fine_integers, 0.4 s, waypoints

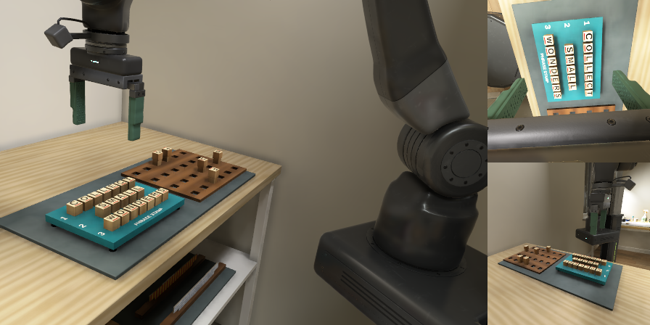R 406 442 204, 0 -1 -100, 84 54 0, 110. Base. Camera -258 613 403, 77 -54 -34, -53 -84 13
40558,44185,20414,14979,27553,-76,10984,0,0,0

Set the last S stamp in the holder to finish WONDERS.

40710,44098,20292,14975,27574,-63,10984,3,1,2
